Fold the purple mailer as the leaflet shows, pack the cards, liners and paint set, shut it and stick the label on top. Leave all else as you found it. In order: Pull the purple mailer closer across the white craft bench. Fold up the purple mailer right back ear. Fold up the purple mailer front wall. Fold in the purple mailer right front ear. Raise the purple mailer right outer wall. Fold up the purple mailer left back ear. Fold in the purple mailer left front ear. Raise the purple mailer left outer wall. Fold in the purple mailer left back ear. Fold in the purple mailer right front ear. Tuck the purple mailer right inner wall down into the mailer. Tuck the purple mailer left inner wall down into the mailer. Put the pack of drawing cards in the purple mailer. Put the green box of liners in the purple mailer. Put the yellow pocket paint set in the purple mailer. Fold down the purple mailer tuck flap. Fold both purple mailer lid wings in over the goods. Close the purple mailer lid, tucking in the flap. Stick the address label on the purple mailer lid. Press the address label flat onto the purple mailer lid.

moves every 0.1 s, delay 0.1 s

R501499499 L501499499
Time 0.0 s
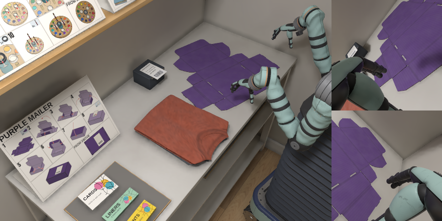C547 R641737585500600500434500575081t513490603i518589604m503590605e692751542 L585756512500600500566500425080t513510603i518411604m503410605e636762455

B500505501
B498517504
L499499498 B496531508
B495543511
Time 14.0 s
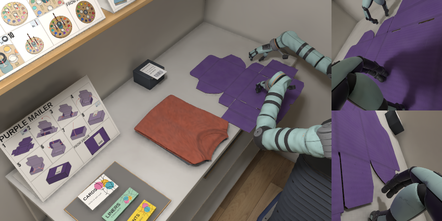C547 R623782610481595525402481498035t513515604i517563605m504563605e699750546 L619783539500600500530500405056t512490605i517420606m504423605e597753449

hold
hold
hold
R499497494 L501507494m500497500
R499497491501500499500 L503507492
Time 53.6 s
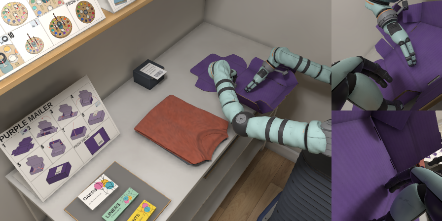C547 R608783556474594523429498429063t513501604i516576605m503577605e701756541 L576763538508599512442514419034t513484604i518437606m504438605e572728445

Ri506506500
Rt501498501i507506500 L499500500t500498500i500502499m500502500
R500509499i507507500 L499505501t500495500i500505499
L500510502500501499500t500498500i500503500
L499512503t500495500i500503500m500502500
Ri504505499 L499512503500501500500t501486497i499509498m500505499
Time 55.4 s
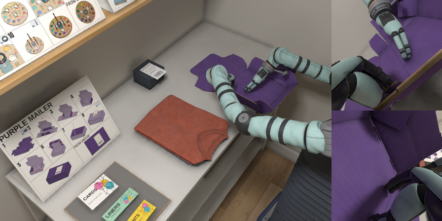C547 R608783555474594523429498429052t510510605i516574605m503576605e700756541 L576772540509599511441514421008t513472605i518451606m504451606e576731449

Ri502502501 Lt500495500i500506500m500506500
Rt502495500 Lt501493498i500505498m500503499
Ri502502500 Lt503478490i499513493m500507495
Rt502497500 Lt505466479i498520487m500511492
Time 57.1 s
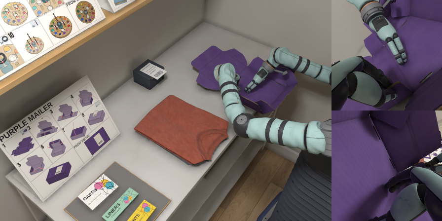C547 R608783555474594523430498429060t511505605i516576605m503577605e701756541 L581770538498600508439506421000t512466604i517457605m503456605e574731446

L521501490495499509500
L520505490495499509500
L519509490495499508500
L517513490496499507500
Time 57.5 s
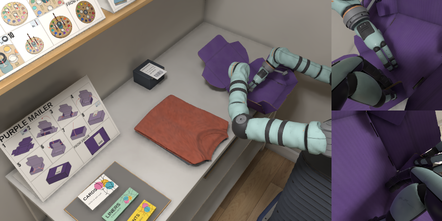C547 R608783555475594523430499429061t511505605i517578605m503577605e701756541 L588771534484599503441492419000t511466604i517457605m503456604e572729444

L515517490497499507500
L511519491498500506500
L507519493498501504500
L503518496498501502500m501512494
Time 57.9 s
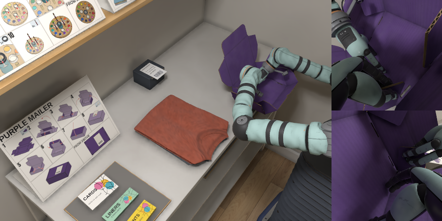C547 R608784555475594524429499429060t511505605i516578605m503577605e700756541 L594776530473596501443485420000t512467604i517457605m503457604e572731443

R501506502 L500517498498500501500
R503496501
R506484499t502501500i502495501m500497500 L496508500
R514473500499500499500t501507500i501492501m500495500
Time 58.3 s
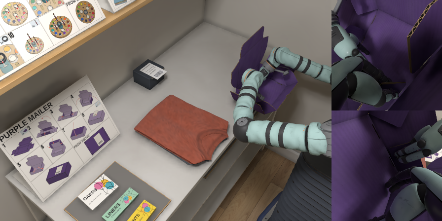C547 R609782555476594524429500429062t512503605i517577605m503577605e701756541 L595780530472596500442483420000t514467604i517458605m506457604e573733443

R524469502497498498500t501517499i500487500m500491500e515490512
R529471503496497497500t500503500i500498500m500499500
R529473505496497497500t501512498i500492499m500494499
R529474506496497496500t500495500i500502500m500499500
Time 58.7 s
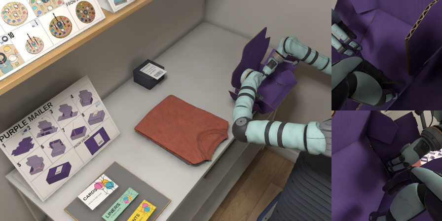C547 R619770556478595520431499427044t513513604i517569606m503572605e707752546 L595780530472596500443483420000t514467604i517458605m506457604e573733442

R530475506495498496500t500498500i500498500m500497500
R533480506495498497500m500498500
R536485507495497497500t500501500i500497500
R539490507495497497500t500503500i500498500m500499500
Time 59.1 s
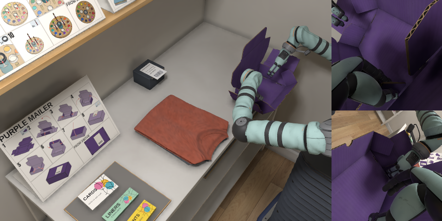C547 R633761559481597513434497425043t513512604i517567605m503568605e717745553 L595780530472596500442483420000t514467604i517458605m506457604e573733442

R542495507496497496500t500513499i500492499m500497500e530492502
R539497506496497496500t500503500i500497500m500496500
R532498505496498497500m500495500
R519498502
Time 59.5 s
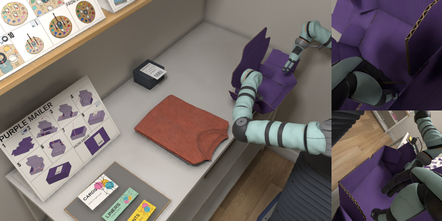C547 R650759562485599507437496422032t513519604i517562605m503565605e731740554 L595780530472596500443483420000t514467604i517458605m506457604e573733442

hold
hold
hold
R500499499
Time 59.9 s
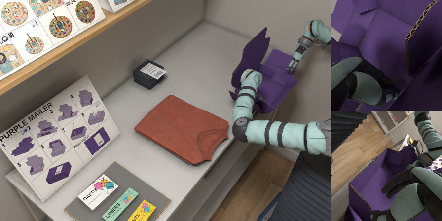C547 R653759563486599505437495422034t513516604i517562605m503562605e735739554 L595780530472596500443483420000t514467604i517458605m506457604e573733442

R500500499t500502500i500498500m500498500 Lt504463476i498523486m498511494
R500506500t500505499i500496499m500499500
R499513501t500501500i500498500
R499517502t500503500i500497500m500499500
R499517501t501513497i500491498m500495499
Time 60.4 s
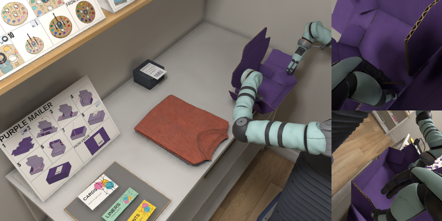C547 R653762563486599505437495422029t513519604i517560605m503561605e734741553 L595780530472596500443483420000t513467604i517457605m505457604e573733442

R499516501t500503500i500497500m500496500
R499515501t500504499i500497499m500499500
R499508500t501513497i500491498m500495499
Rt500499500i501500500m500500501
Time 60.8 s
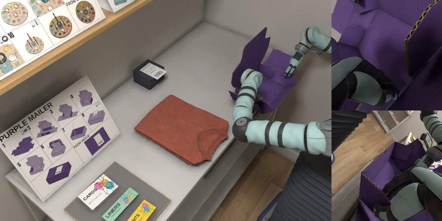C547 R653770564486599505437495422019t513525603i517555605m503558605e734745550 L595780530472596500443483420000t513467604i517457605m505457604e573733442

Rt500508498i500494499m500496499 Lm500510495
Rt499493503i500504502m500500501
Rt499498502i500499501m500496500
Rt499498502i500499501m500497501
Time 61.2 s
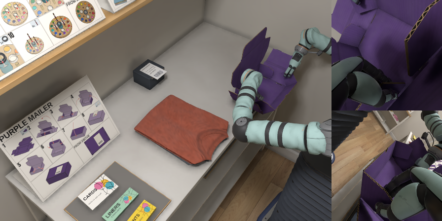C547 R653771565486599505437495422012t513529603i518551604m503555605e734745550 L595780530472596500443483420000t513467604i517457605m505457604e573733442

Rt500503501i500497501m500496501
Rt500504500i500496500m500496500
Rt500505500i500495500m500495500
Rt500505500i500494500m500494500
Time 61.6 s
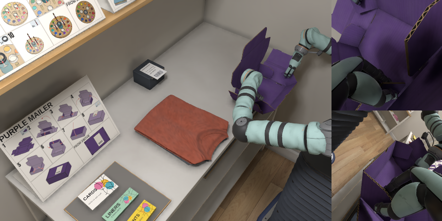C547 R653771565486599505437495422007t513530605i518549605m503551605e734745550 L595780530472596500443483420000t513467604i517457605m504457604e573733442

Ri500495500m500495500
Rt500499500i500500499m500495500
Rt501508497i499493497m500498498
Rt502523489i499484492m500494496
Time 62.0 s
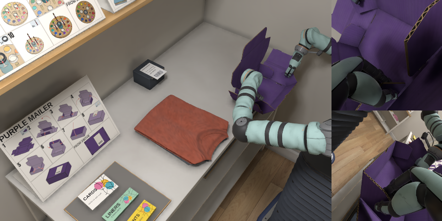C547 R653771565486599505437495422003t513531605i518547606m503545606e734745550 L595780530472596500443483420000t513467604i517457605m504457604e573733442

Rt505535480i498475488m501491494
Rt505536477i499473485m501490494
Rt505534478
R500499499
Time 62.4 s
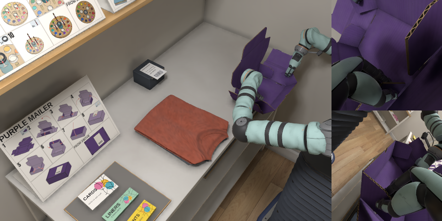C547 R653771564486599505437495422000t514535604i517545606m504543603e734745550 L595780530472596500443483420000t513467604i517457605m504457604e573733442

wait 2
Lm500509496
R499500500
R494501501499498498500
R488503502498496496500 Lm498510495
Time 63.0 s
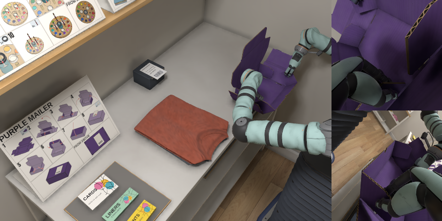C547 R652771564486599505437495422000t514535604i517545606m503542603e733745550 L595780530472596500443483420000t513467604i517457605m505457604e573733442

R485505503497496496500
R486506504497498496500
R488508504497501496500t503533479 Lm503508497
R489510503497503496500
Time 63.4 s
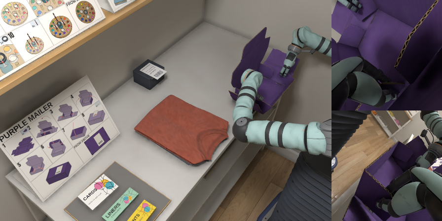C547 R647772566492600500440495420000t514535603i518545606m503543604e725743553 L595780530472596500442483420000t512467604i517457605m501457605e573733442

R491510503498504497500
R494510502499504498500m502488493 Lm501509495
R497507501
R500504500m502487491
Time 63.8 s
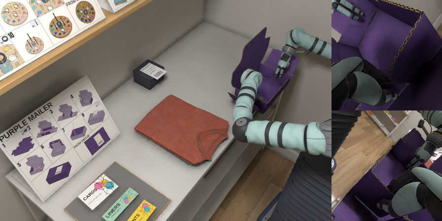C547 R643776568497600496436494423000t512535603i518544605m502545605e719743554 L595780530472596500443483420000t513466604i517457605m504456605e573733442

hold
hold
L501502498503500504500
L501502496506499508500
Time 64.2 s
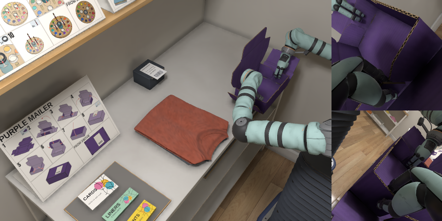C547 R643776568497600496436495424000t512535603i518544605m504545605e719743554 L595780530472596500443483420000t513466604i517457605m505457605e573733442

L502502495508498510500
L502502495509498511500m499511495
L502502495511499511500
L502502495512500510500
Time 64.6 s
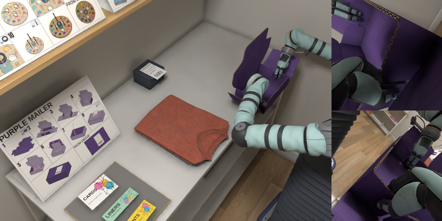C547 R643776568497600496436495424000t512535603i518544605m504545605e719743554 L595780529458590511447485417000t512466604i518457605m504456605e572736438

L501502495513502508500
Rt505532480m500486490 L500503496514504507500
L499503496515506506500
L499503496515506506500
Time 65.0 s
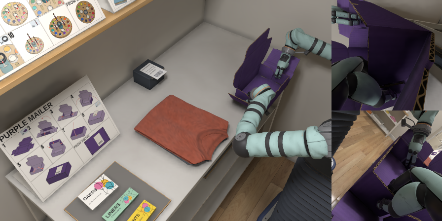C547 R643776568496600496436494424000t512535603i518544605m504545605e719743554 L595781528448580529445495416000t511466604i517458605m501455606e573742431

L499503496512505506500
L500502497509504505500
L500503498504501504500
Rt503525487i498481490m500489493 L499503500500498504500
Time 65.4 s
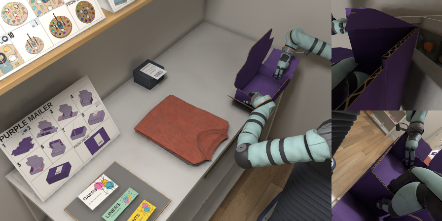C547 R643776568497600496436495424000t513535603i518544605m505545604e719743553 L596780528446569547439506421000t511466604i517457605m501455606e574748423

Rt501509496i499493497m500496498 L499504500499498503500
Rt500499500i500501500m501500500
Rt500499500i500502500m503501500 Lm504513492
Rt500499500i500502500m501502500
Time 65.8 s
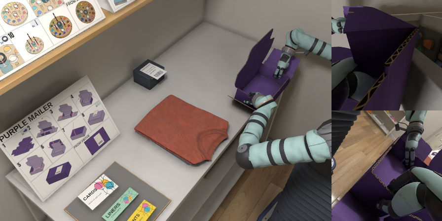C547 R643776568497600496436495424000t512534604i518545605m503545605e719743553 L596780528443569545441504419000t511466604i517457605m501455606e575748424

Rt500498500i500502500m501503500
Rt500494500i500506500m501506500
Rt500492500i500508499m500508500
Rt500494501i500506500m499505501
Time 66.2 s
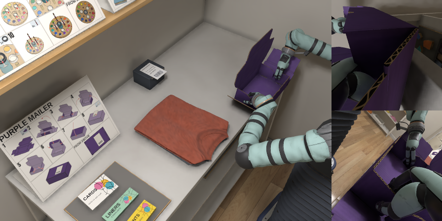C547 R643777568497600496436495424005t512531604i518548606m505549605e719744553 L596780528443569545441504419000t511466604i517457605m501455606e575748424

Ri500503500
R500497499t500498500i500501500m499501500
R500489499t500499500e497498501
R500481500t500498500i500501500m499502500 Lt507464477m504514491
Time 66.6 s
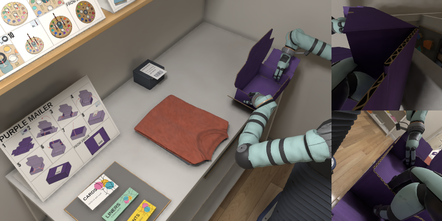C547 R643777568496600496436495424016t512525604i518554605m504554605e719744553 L596780528443569545441504419000t511466604i517457605m501455606e575748424

R500477500
R501475499t500496500i500503500m500503500
R505475498503502502500i500503500
R509476496507505504500
